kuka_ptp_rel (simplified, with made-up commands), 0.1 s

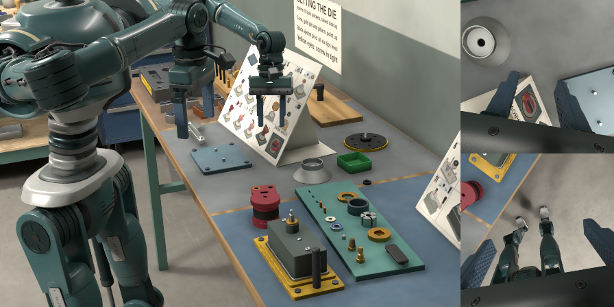R joints 106 41 -87 113 -74 97 -107, 394 -141 328, 0 0 -100, 0 -100 0, 110. L joints 78 86 -93 115 -87 67 -52, 365 358 140, 5 -23 -97, -98 -19 0, 45. Torso joints 511. Base. Camera 1007 -1365 832, -37 84 -39, 92 38 -6

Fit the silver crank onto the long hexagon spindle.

R: PTP_REL {A1 -0.09, A2 0.24, A3 -0.01, A4 -0.03, A5 -0.05, A6 -0.03, A7 -0.27}
L: PTP_REL {A1 0.05, A2 -0.18, A3 0.03, A4 0.06, A5 -0.11, A6 0.12, A7 0.29}
SET_base({forward -6.2, left 3.2, turn_left 2.07})
